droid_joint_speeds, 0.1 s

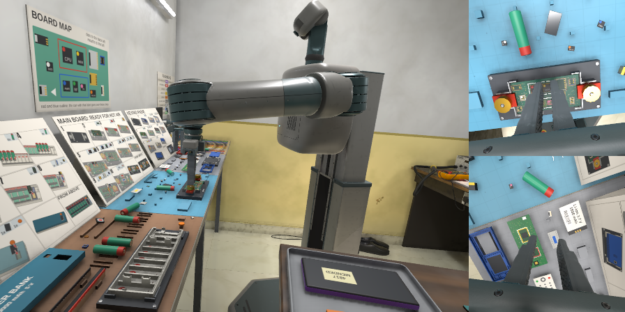R joints 93 63 -99 118 -92 84 7, 516 -353 96, 1 0 -100, 74 -67 0, 34. L joints 84 10 -98 109 -99 84 86, 472 -57 35, 0 0 -100, -25 -97 0, 13. Torso joints 722. Base. Camera 533 894 352, -22 -95 -21, -97 21 7

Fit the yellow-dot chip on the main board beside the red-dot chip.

[0.00, 0.00, 0.00, 0.00, 0.00, 0.00, 0.00, 0.73, 0.00, 0.00, 0.00, 0.00, 0.00, 0.00, 0.00, 0.80, 0.000, 0.000, 0.000, 0.00]
